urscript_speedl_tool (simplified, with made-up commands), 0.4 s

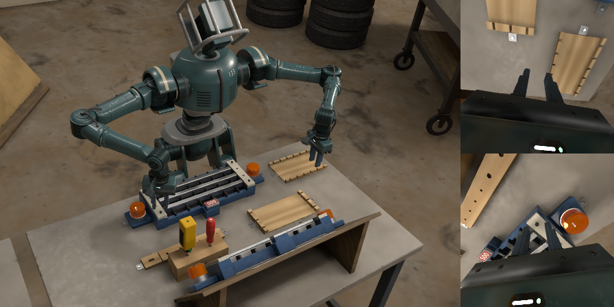R -165 1196 1217, 0 100 0, -100 0 2, 30. L 414 1165 1478, 0 100 0, -43 0 90, 30. Base. Camera 1296, 4 61 79, 100 -7 0

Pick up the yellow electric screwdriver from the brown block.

right: speedl(in_tool([0.042, -0.025, -0.206, 0.00, 0.01, 0.63]), a=5)
right: rq_move(107)
left: speedl(in_tool([0.000, 0.000, 0.000, 0.00, 0.00, 0.00]), a=5)
left: rq_move(185)
set_base([0.000, 0.000, 0.000])
